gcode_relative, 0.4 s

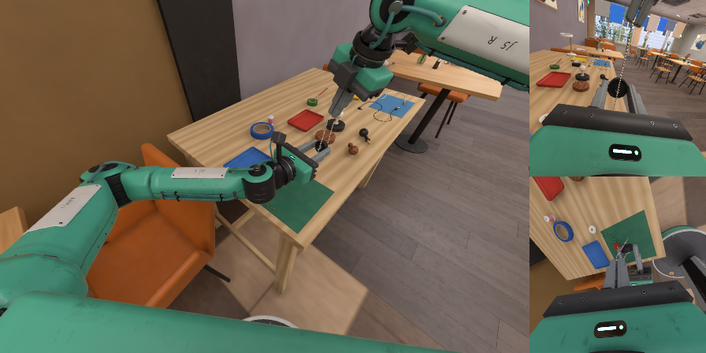R 582 -105 318, 21 17 -96, -75 -60 -27, 2. L 574 -89 208, 71 -70 -1, -70 -71 0, 36. Camera 135 9 550, 68 8 -73, 12 -99 0

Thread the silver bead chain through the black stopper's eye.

T1 G91 G1 X1.3 Y1.0 Z-41.2 A0.0 B-0.4 C3.6 S0.2
T2 G91 G1 X1.2 Y-1.9 Z-0.3 A0.0 B0.0 C0.0 S33.0
